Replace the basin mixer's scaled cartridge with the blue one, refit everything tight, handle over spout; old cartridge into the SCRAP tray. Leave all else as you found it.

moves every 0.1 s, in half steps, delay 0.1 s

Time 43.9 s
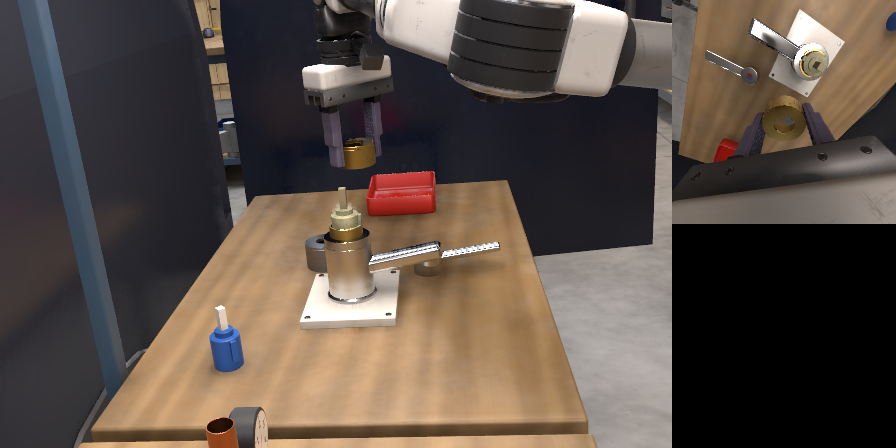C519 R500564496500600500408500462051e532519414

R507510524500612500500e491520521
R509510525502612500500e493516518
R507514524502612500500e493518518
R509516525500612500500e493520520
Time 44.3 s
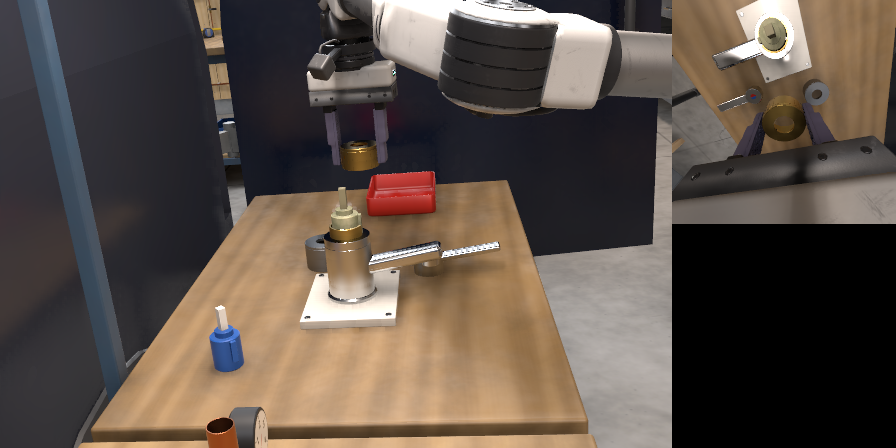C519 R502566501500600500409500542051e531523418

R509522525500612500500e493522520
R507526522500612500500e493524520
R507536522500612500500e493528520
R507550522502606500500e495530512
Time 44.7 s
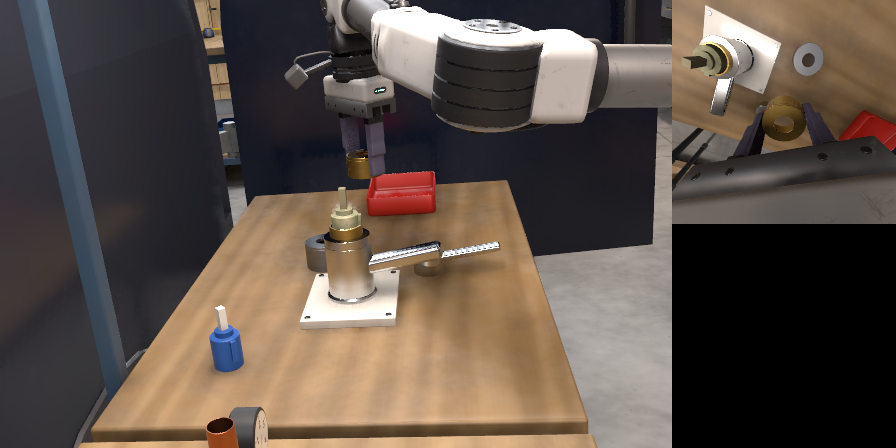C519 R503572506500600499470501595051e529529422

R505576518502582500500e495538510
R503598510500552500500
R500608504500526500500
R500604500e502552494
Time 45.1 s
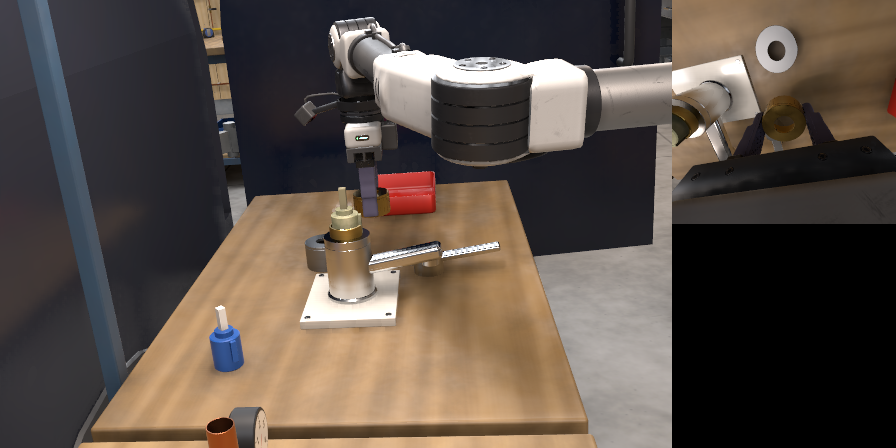C519 R504591509500600500513500599051e528539424

R500582498e502538496
R500556498e502528496
R500536500e500516502
R498518500e500504502
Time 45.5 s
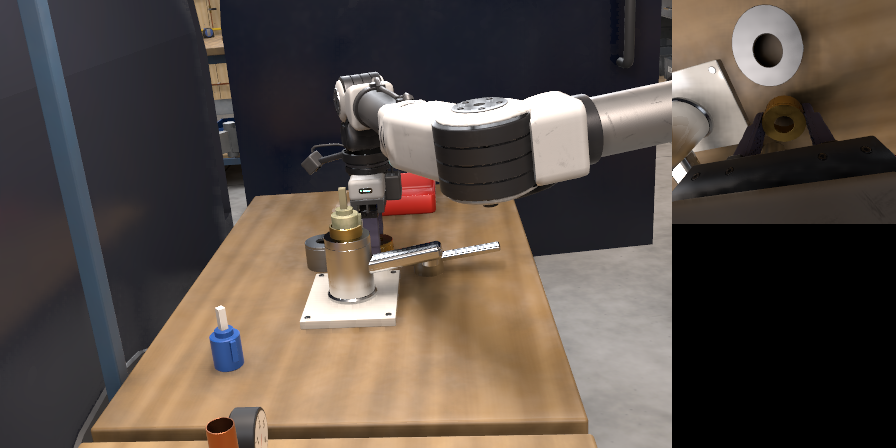C519 R504605509500600500513500599051e529546423

R500508500e500502502
Re500504502
hold
hold
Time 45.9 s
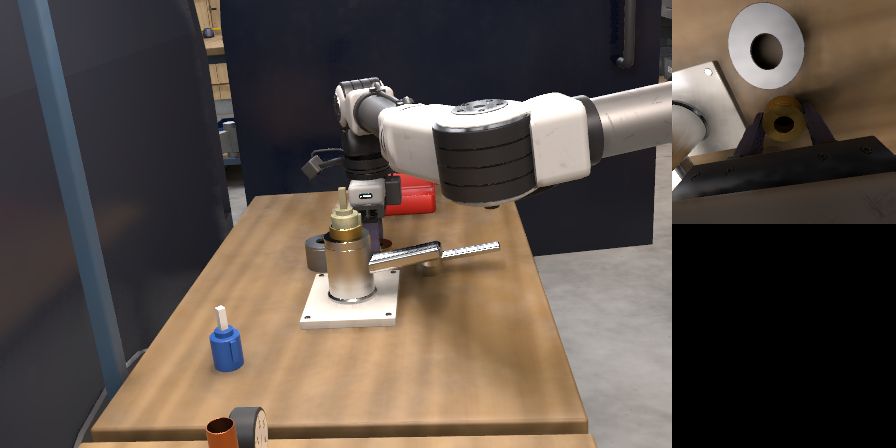C519 R504605509500600500513500599051e529546423

R500500500
hold
hold
hold
R500500500500500500512
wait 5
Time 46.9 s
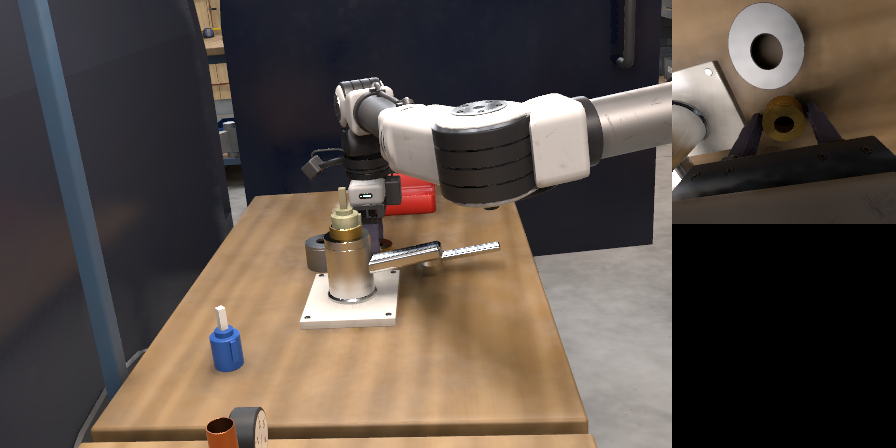C519 R504606509500600500513500599063e529546423

R500498500
R500476500
R500446500500500500481
R500418500500500506500
R498404500501500514500
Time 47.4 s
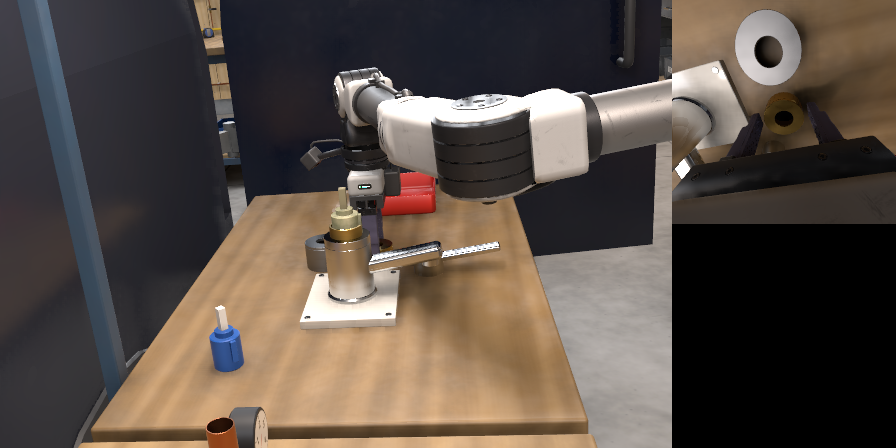C519 R504598509500600500513500599063e529541423

R494394500503500522500e503430488
R492390496504500526500
R487392477504500530500
R481404453504500534500
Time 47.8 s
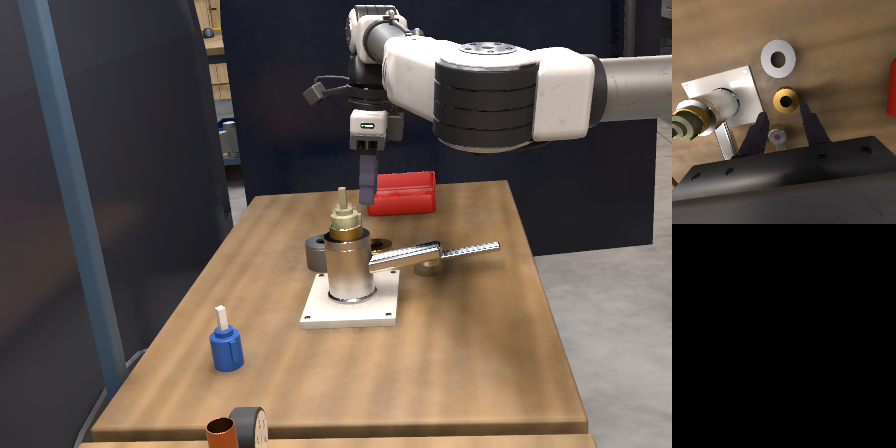C519 R503575508482598503513500599044e530527418

R474426426504500534500e529456420
R471448408504500532500e538472400
R470466398504500530500e546488393
R472480398502500528500
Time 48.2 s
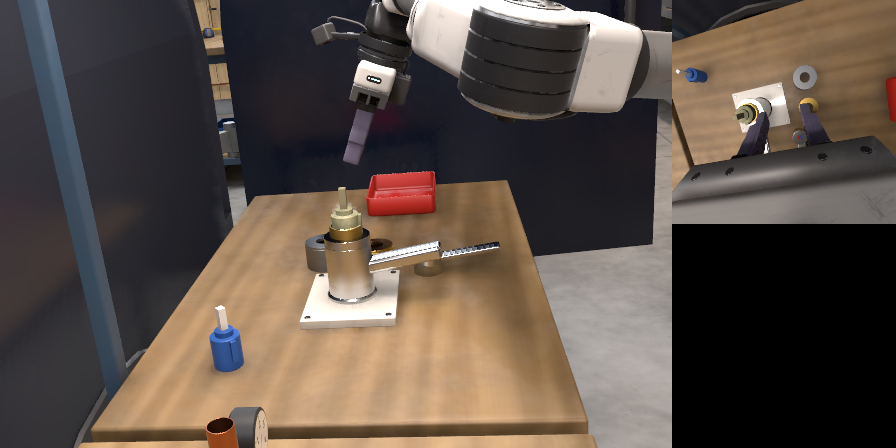C519 R497560492458591506513500599044e538521398

R478500425503500522500
R486520459501500514500
R493524484500500508500
R496514494500500504500
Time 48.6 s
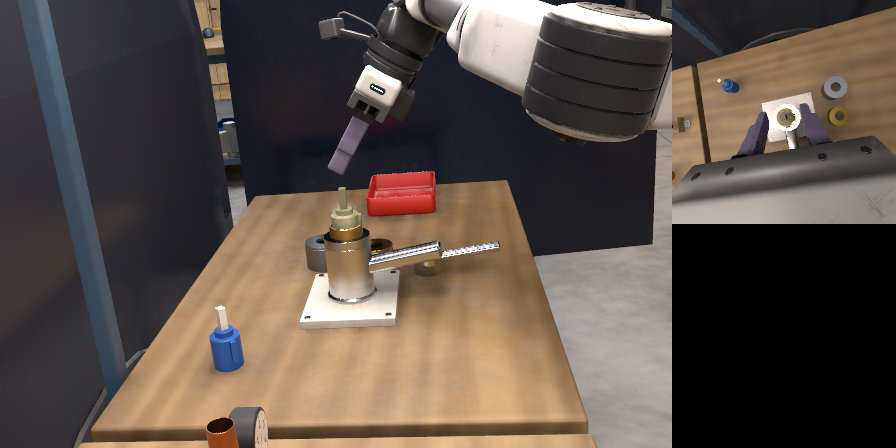C519 R493561478446584507513500599044e544524387

hold
hold
hold
R500522502
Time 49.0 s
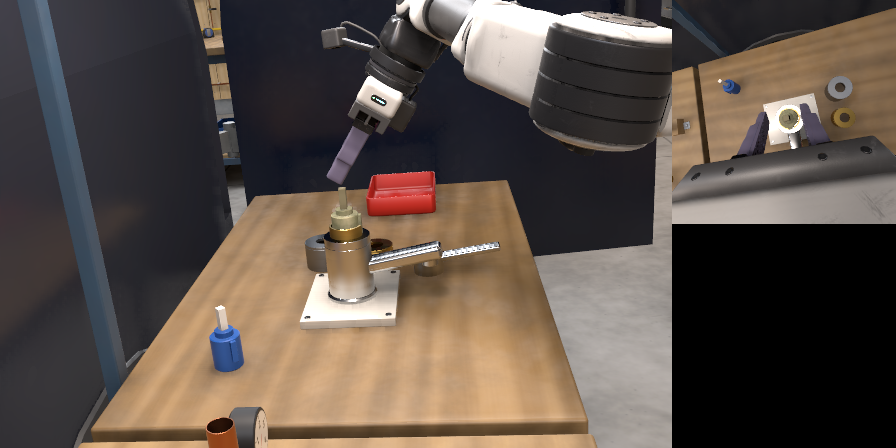C519 R493562478445583507513500599044e544525386

R500542500
R500542500
R500528500
R500518500
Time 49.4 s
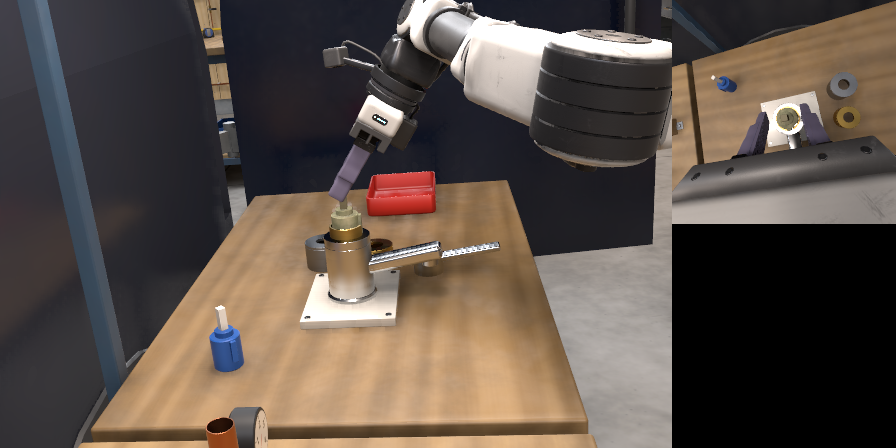C519 R493569478445583507513500599044e543529386

R500512500500500500460
R500508500500500500460
R500504500500500500460
hold
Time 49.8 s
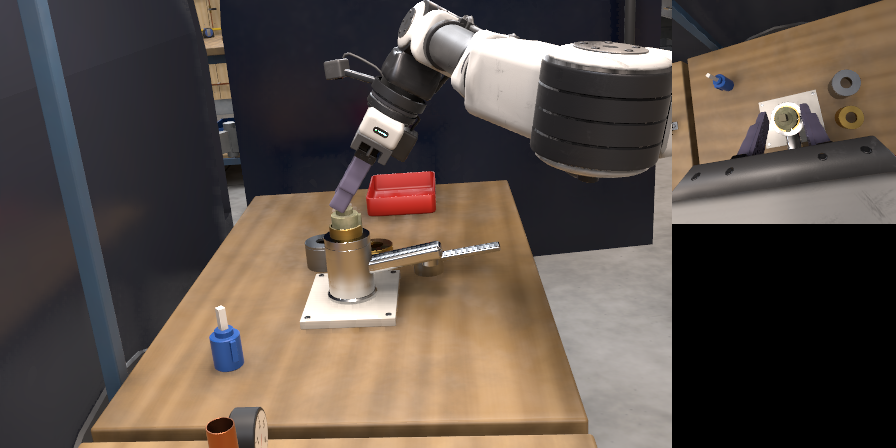C519 R493572478445583508513500599036e543530386

R500500500500500500471
hold
hold
hold
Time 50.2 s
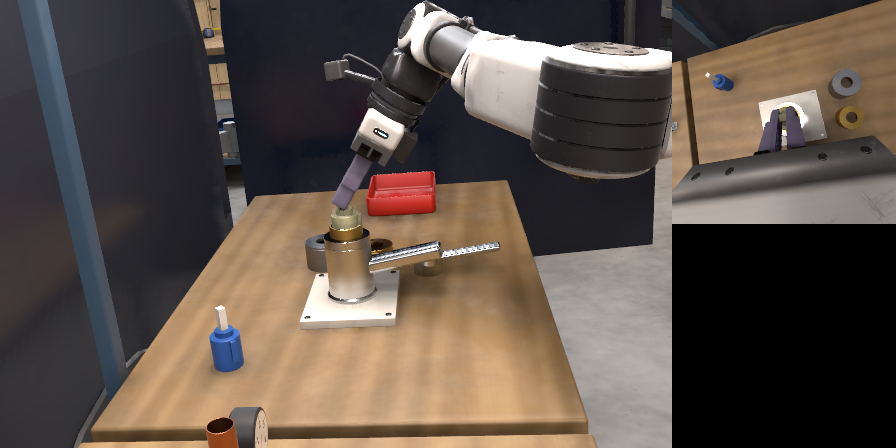C519 R493572478445583508513500599008e543530386

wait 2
R500484500
R500468500
R502452500
R504448504e502470502
R509452523500504500500
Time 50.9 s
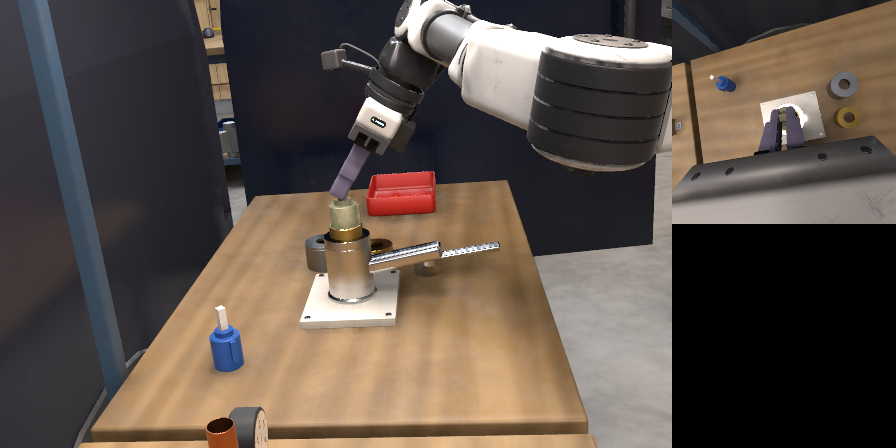C519 R493565478445583508513500599008e544526387

R509464547500508500500
R518484575500512500500
R524502598500516500500
R528510610500520500500e463492580
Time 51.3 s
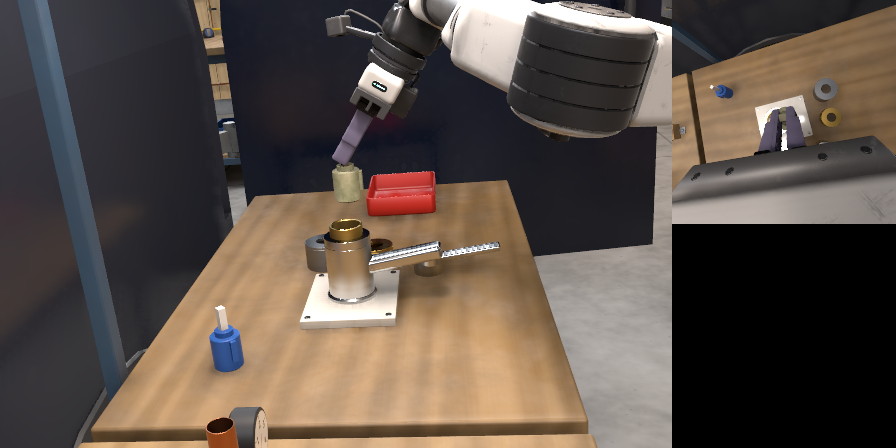C519 R496560490446583511520500598008e538523398

R527512612500520500500
R528510610500518500500
R528512610502518500500
R528512610502520502500
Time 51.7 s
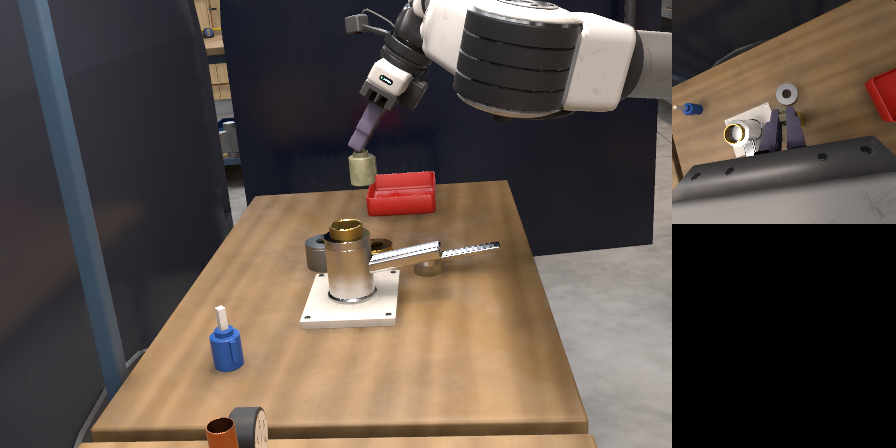C519 R502562513448583518534500594008e531523416

R528510610502520502500e485500587
R530508610500520500500e491496592
R530508610500520500500e495502592
R528512608502518500500e499508592
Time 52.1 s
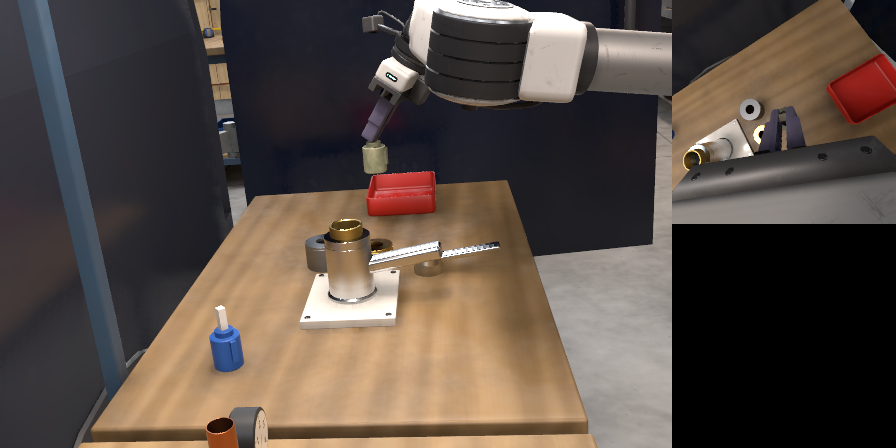C519 R508564537451583526547500588008e529523436

R528516608502518500500
R528524606502518500500
R526534602500518500500
R524546596500516500500
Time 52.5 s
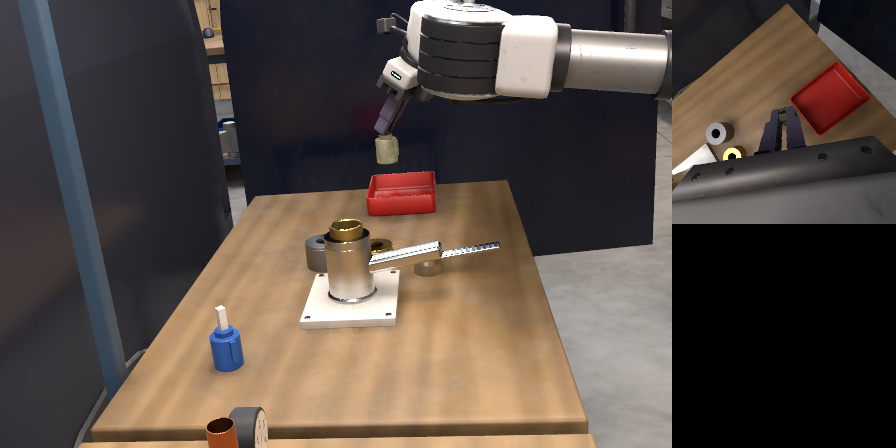C519 R514569560455583532558500581008e530527455

R523550588502514502500e516524573
R518544567502510502500
R511532545502506500500
R505518522500504500500
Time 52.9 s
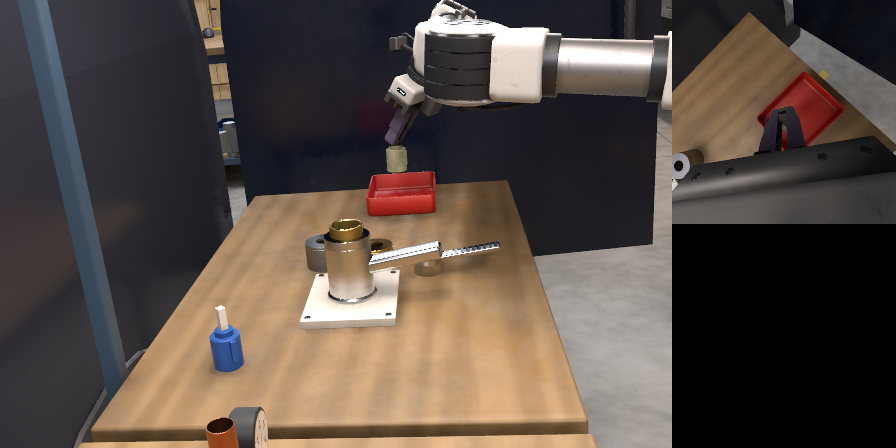C519 R518579577458583536565500576008e533532468

R502506508500502500500
R500500502
hold
hold
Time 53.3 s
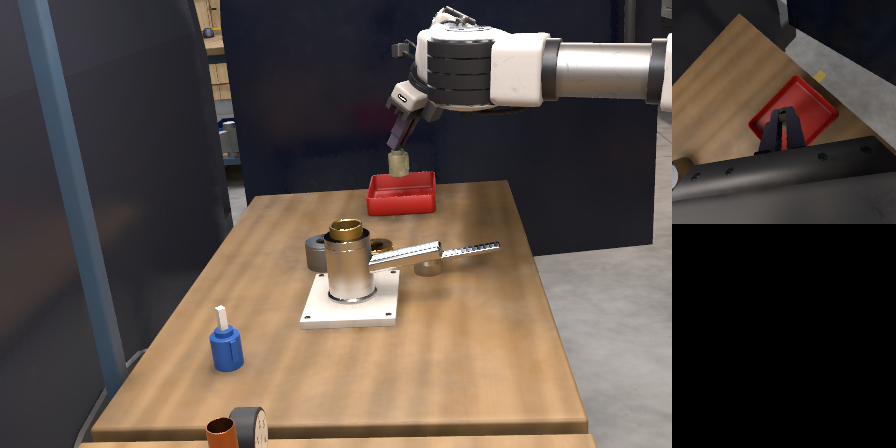C519 R519580579458583537566500575008e534532469

R500528498
R500554498
R498554500
R498538500
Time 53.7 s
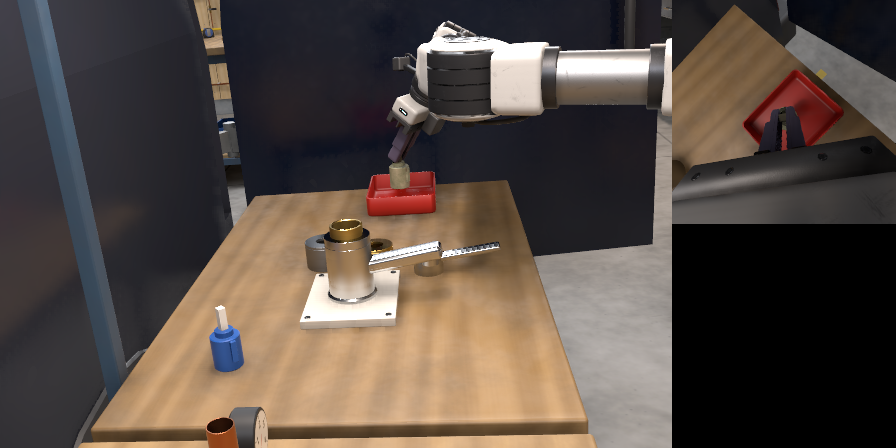C519 R519588579458583537566500575008e533537468

R500524500
R500518498
R500510500
hold
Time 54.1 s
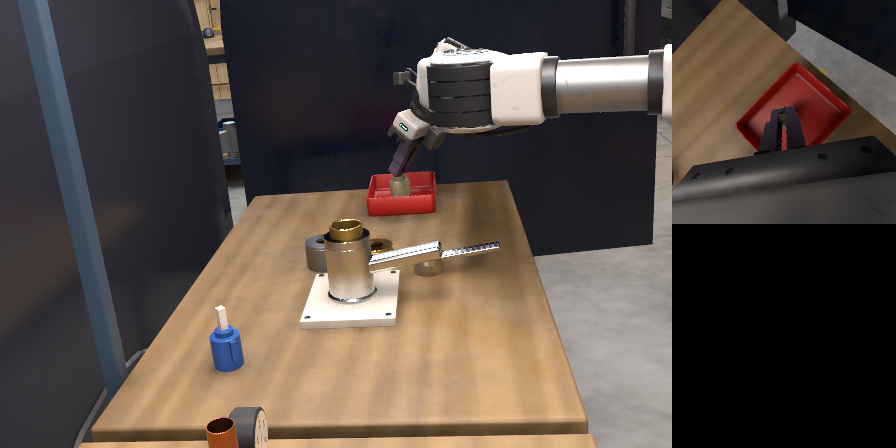C519 R519592579458583537566500575008e533539468

hold
hold
R500500500500500500516
hold
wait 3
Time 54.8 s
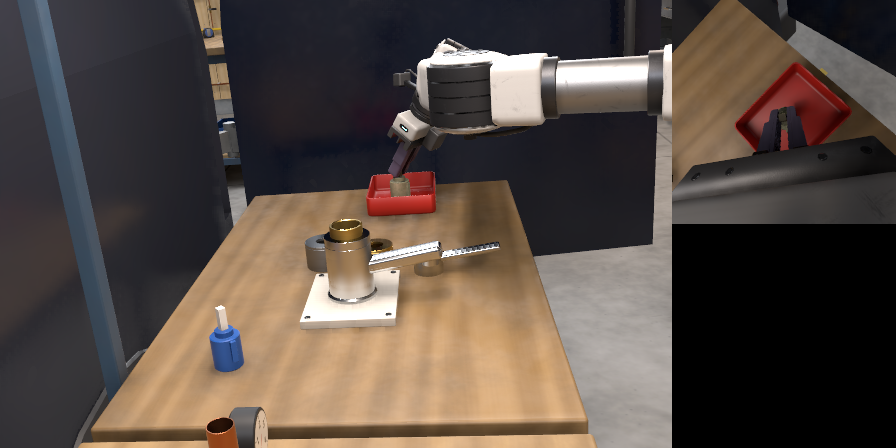C519 R519592579458583537566500575024e533539469

hold
R500484500e498486498
R500454500e500468498
R493430484500494496526
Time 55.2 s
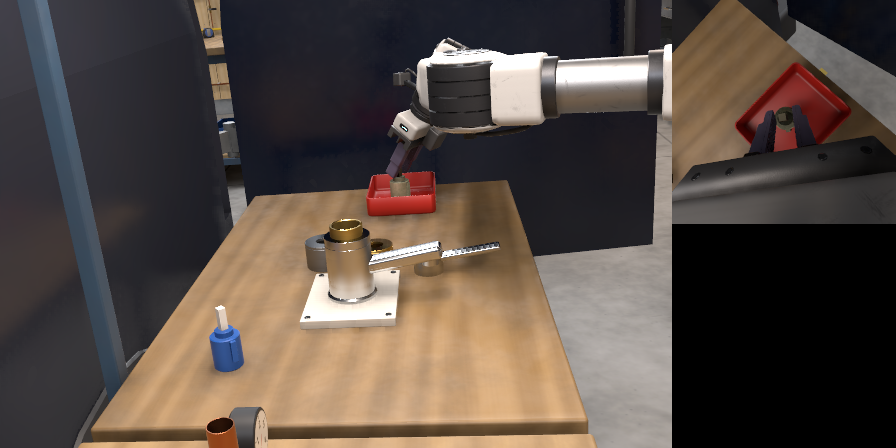C519 R519590579458583537566500575024e533536468

R483424455501482488500
R468432430501472482500
R461452414501470480500
R458472405501472482500e484486429
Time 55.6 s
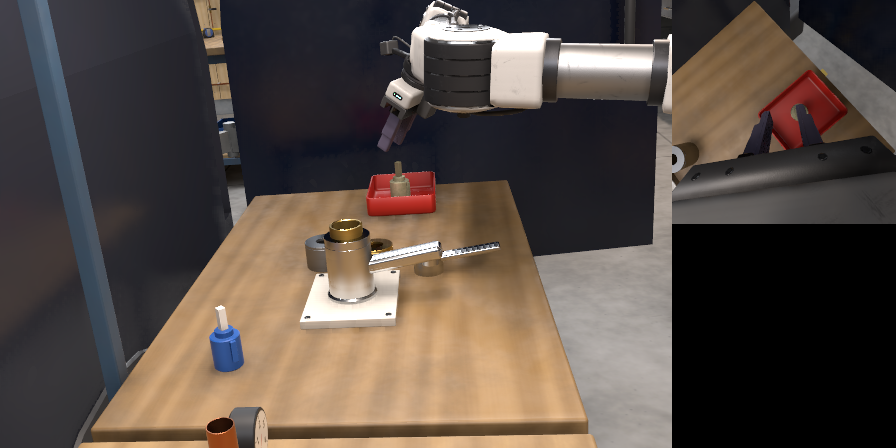C519 R514575568461586532555494584048e531530459

R454488401501472484500
R454496399499474486500
R454500399499474486500
R454502399499474486500e497504424
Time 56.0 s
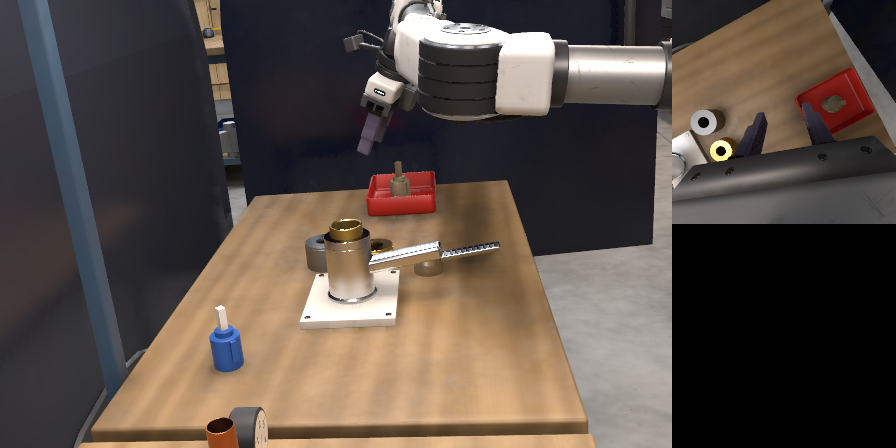C519 R504572547466591525536488593050e528531442

R454500401501476486500e498504426
R452498401501476486500e502504426
R454500399499474486500e506502430
R454502399497474486500e508508438
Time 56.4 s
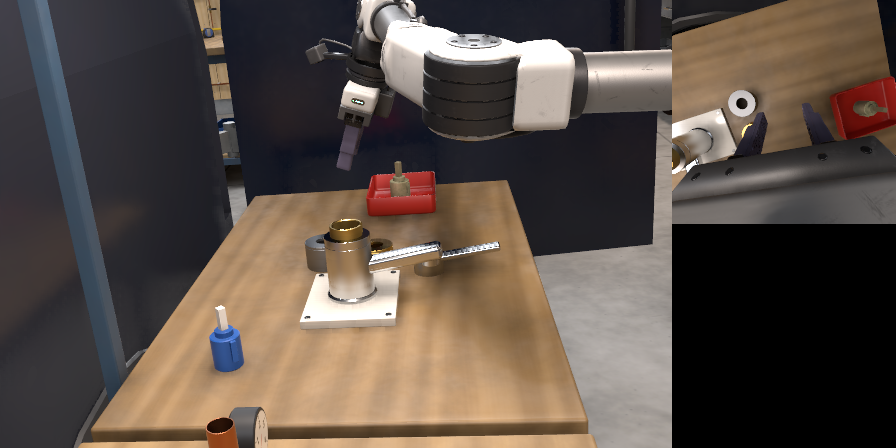C519 R494572525471594519517485597050e528532426

R454498399499474486500e510504440
R454498399499474486500e511504443
R454498399499474488500e513498447
R454498401499474488500
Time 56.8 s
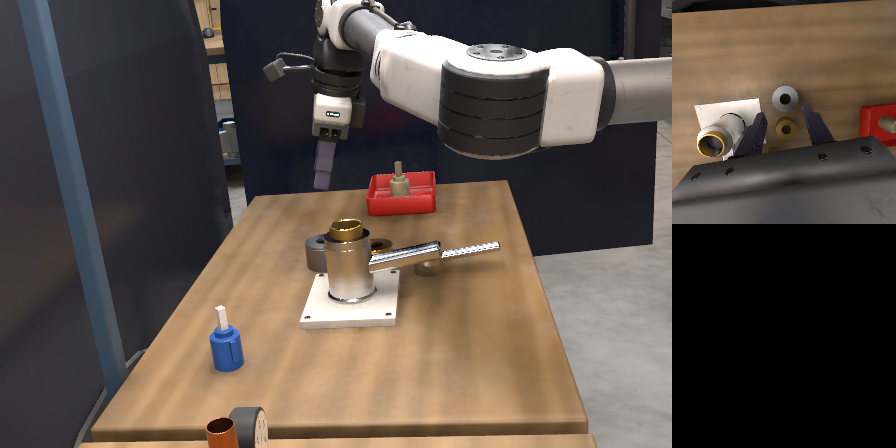C519 R484572504478597514496485599050e531532413

R454498401497474488500
R454498401497474488500
R456500399497474488500e514496463
R456498399497474490500e512492469
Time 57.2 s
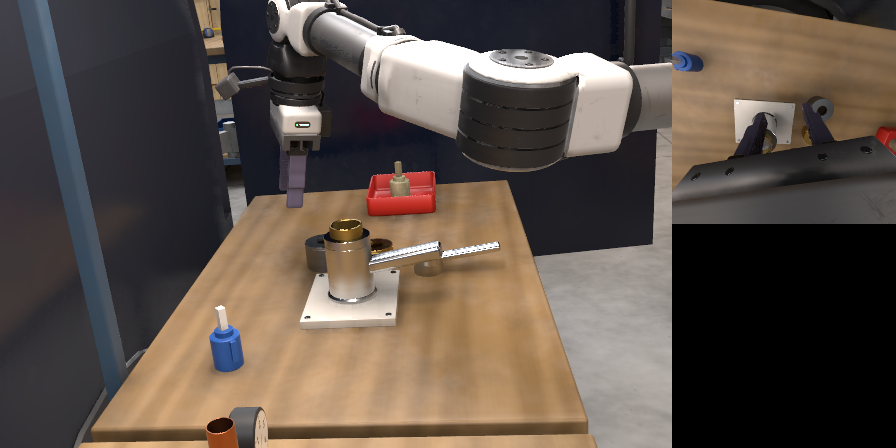C519 R475572482485598508476488596050e534533405

R454496399497474490500e509492477
R456502401497474488500e507496484
R456506401497474488500e509496485
R457520407497474490500e505502490
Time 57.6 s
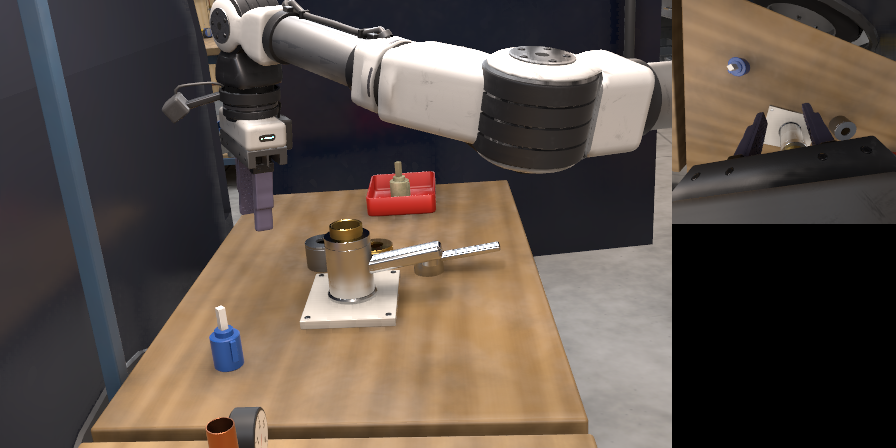C519 R465572461492600504457493590050e535531400

R463542418497474490500
R472556436494476492500
R482552459496484494500
R491534479498492498500
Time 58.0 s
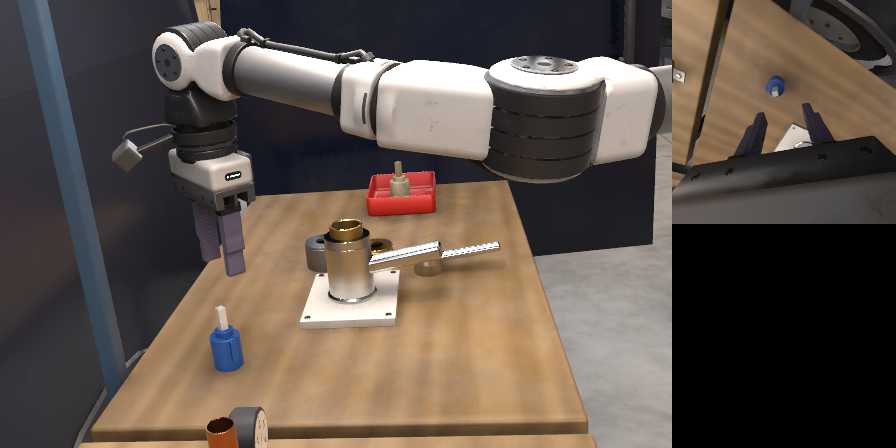C519 R458581445499600501441499581050e535535400

R496516492498496500500
hold
hold
R500500500
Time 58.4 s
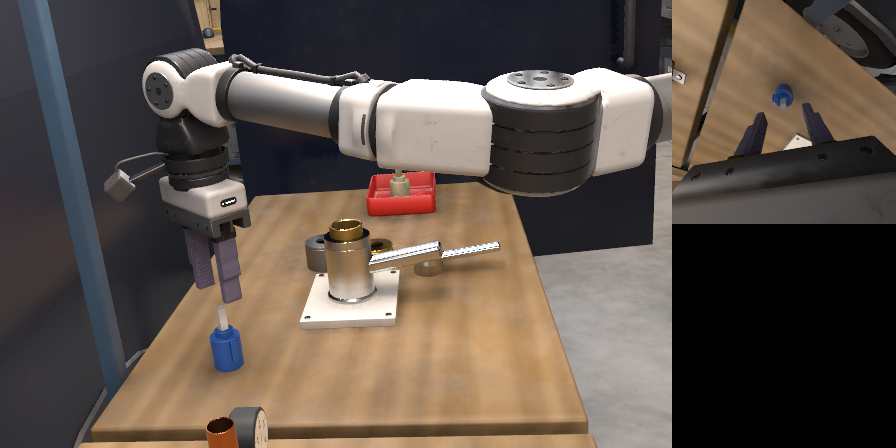C519 R457584443500600500439500579050e535536400

hold
hold
R498524500500508500500
R498544500500514500500
R498544500500514500500
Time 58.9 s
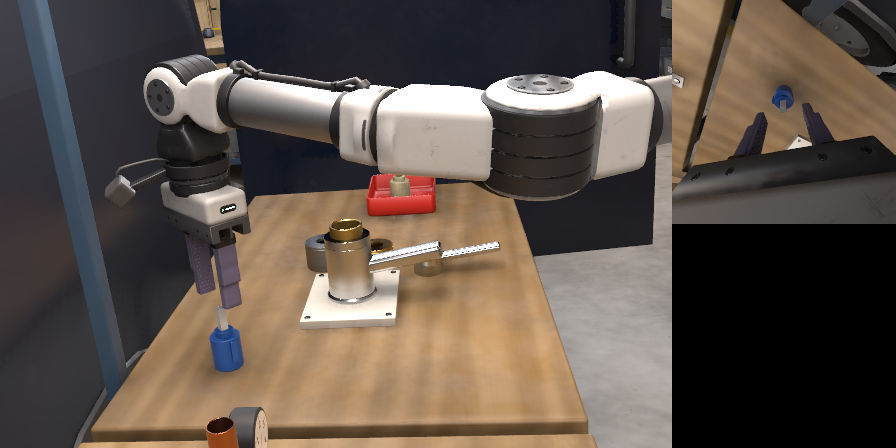C519 R457589443500600500443500582050e535539400

R498530498500510500500
R500518498500506500500
R500512500500504500460e502502498
R500508500500502500460e500494498
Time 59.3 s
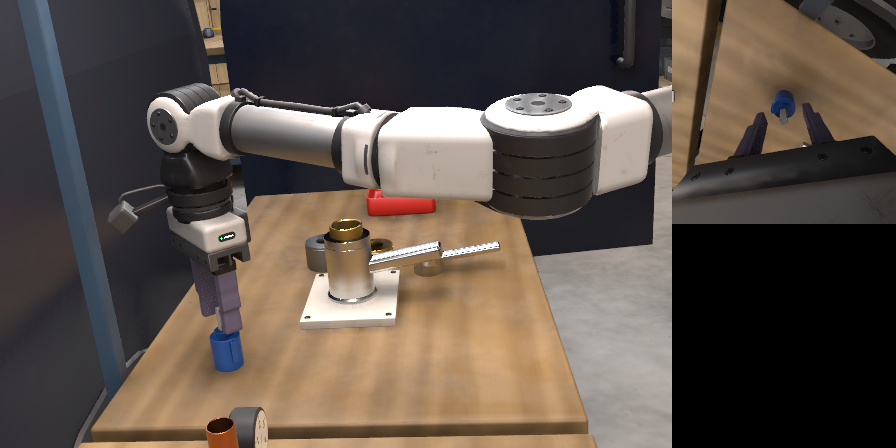C519 R457594443500600500448500585050e535541400

R500504500500502500460e502500498
Re502502498
R498500500500500500464
hold
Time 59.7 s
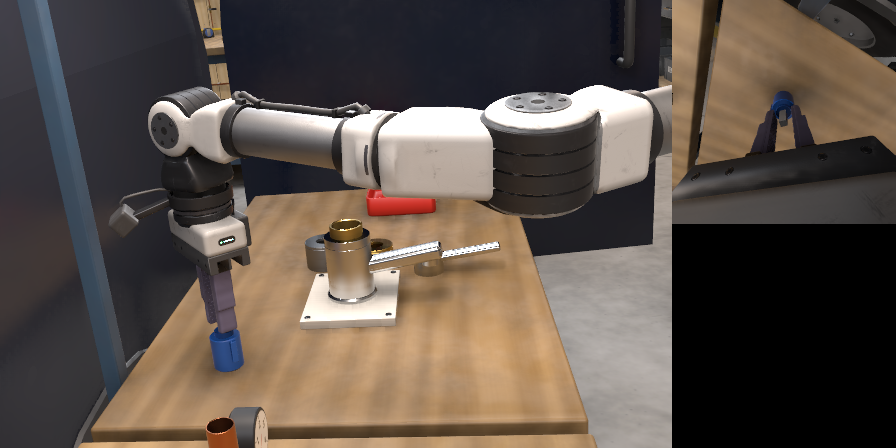C519 R457595443500600500448500586010e535541400

hold
hold
hold
hold
R502468500500496500500
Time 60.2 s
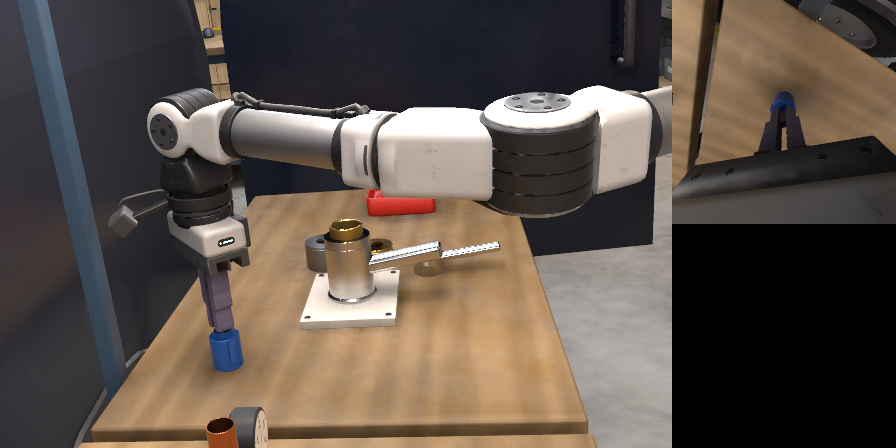C519 R457594443500600500448500585008e535541400

R502436502500490500500
R502410502500476500500
R504400504500462500500e502448506
R517400515500452500500e502446504
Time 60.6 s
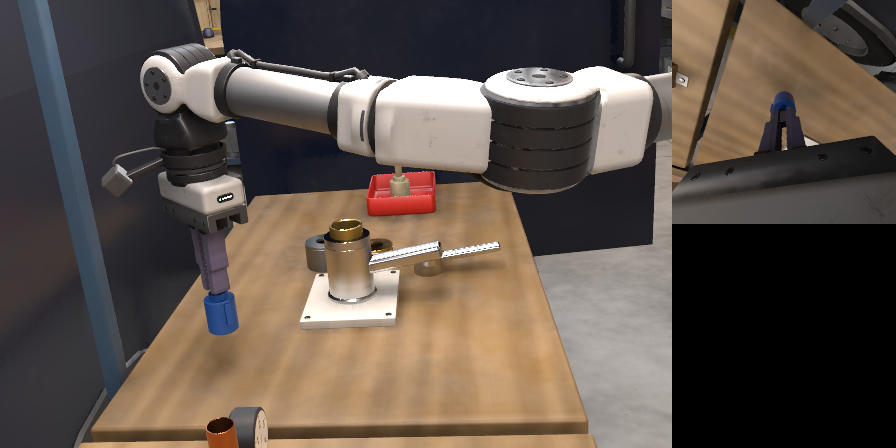C519 R457577443500600500434500575008e535533401

R532408530500448500500e504454500
R551432549500454498500e508468492
R566458562500460498500e511460489
R576480569500466498500e513468485
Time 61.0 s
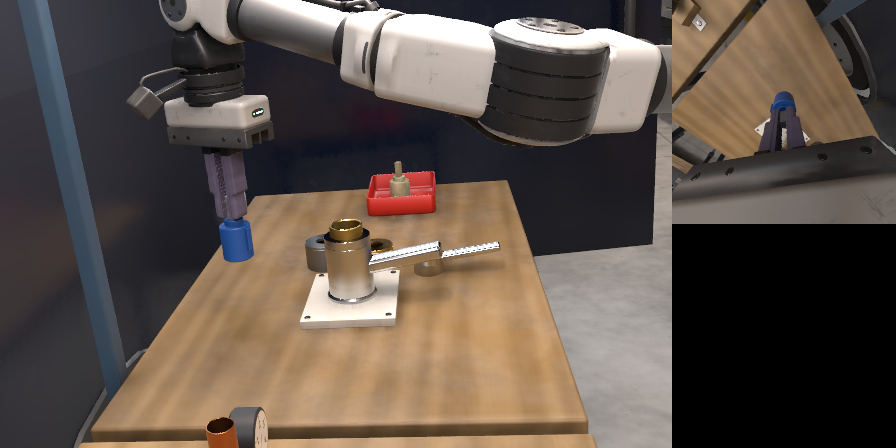C519 R467562453500600500413500549008e536524400

R580490571500470500500e509484488
R580496573502472498500e504494494
R578498573500472498500
R576498571500474498500
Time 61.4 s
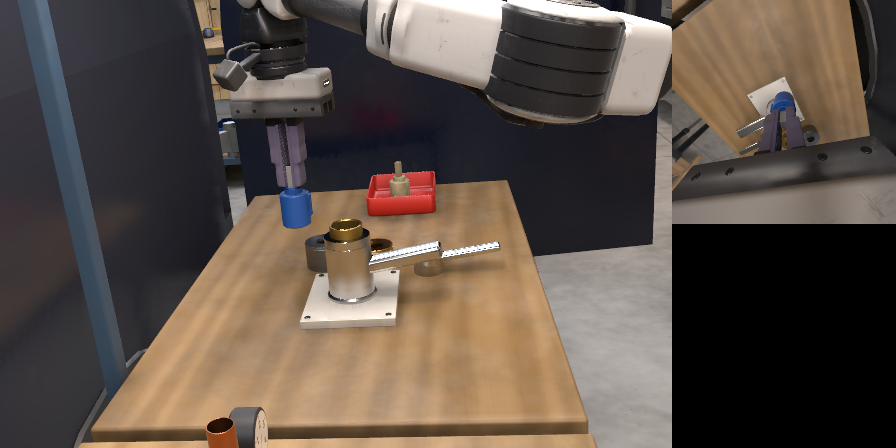C519 R484561468500600500404500529008e538521399

R570502566500476500500
R548518543500480498500
R521532519500486498500e498508502
R506526504
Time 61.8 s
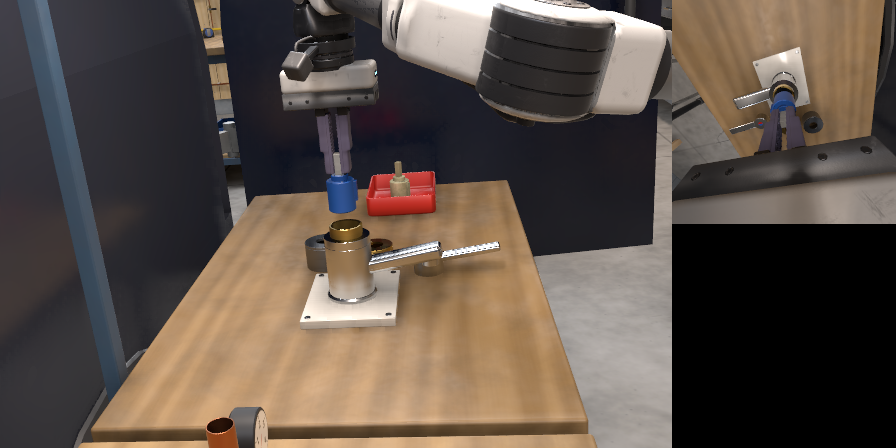C519 R494564477500600500401500515008e537522401

R502510500502498500500
R500502500
hold
hold
R500502500
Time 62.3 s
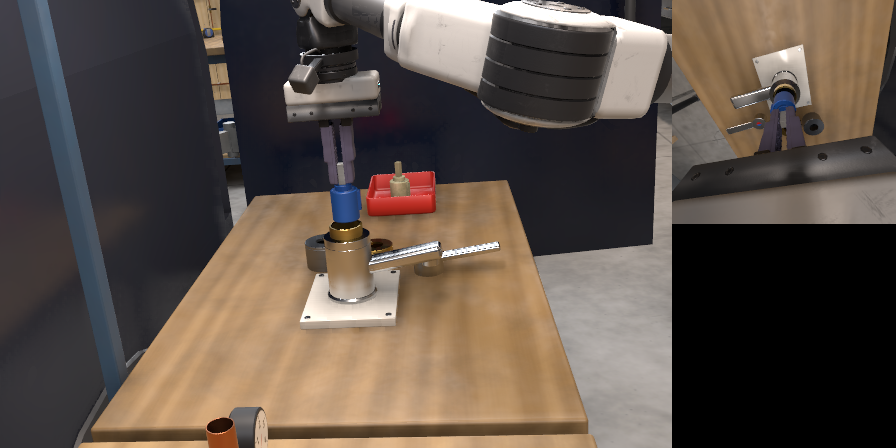C519 R495565477500600500401500514008e537522400

R498504500
R498506500
R500508500
R500510498
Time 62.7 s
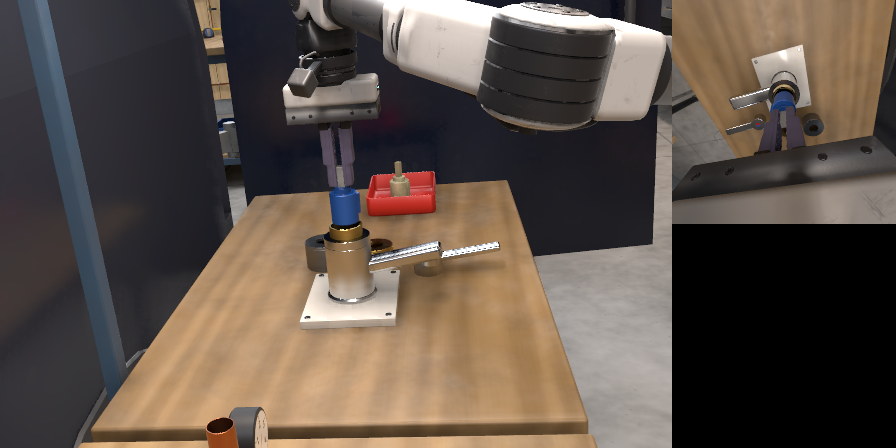C519 R495567478500600500401500514008e537523400

R500510498
R500510500
R500512502
R500512502
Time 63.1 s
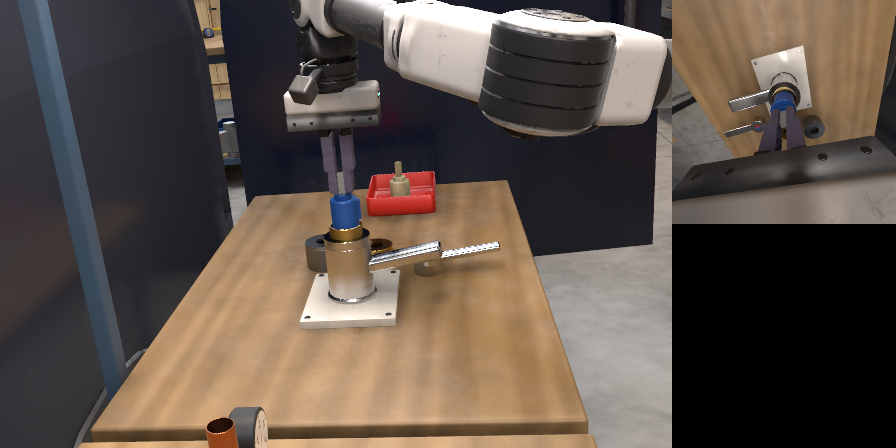C519 R494569477500600500401500514008e536524400

R500510502500500500500
R502510502
R502510502
R500512502
